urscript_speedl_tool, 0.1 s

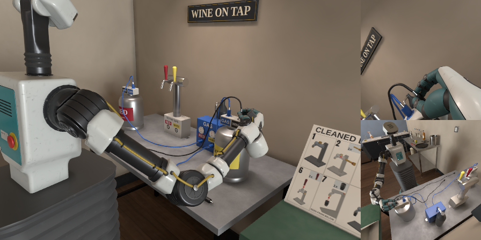R 259 320 1041, -45 -2 89, 87 -25 44, 8, tips 19 38 123, 23 61 125, 7 61 125, -10 43 56, -22 41 51. Base. Camera 1363, 0 32 95, 100 -1 0

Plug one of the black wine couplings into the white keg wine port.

speedl(in_tool([-0.031, -0.013, -0.003, 0.01, -0.01, -0.22]), a=5)
rq_move(255)
set_thumb([0.000, 0.000, 0.000])
set_index([0.000, 0.000, 0.000])
set_middle([0.000, 0.000, 0.000])
set_ring([0.000, 0.000, 0.000])
set_little([0.000, 0.000, 0.000])
set_base([0.000, 0.000, 0.00])
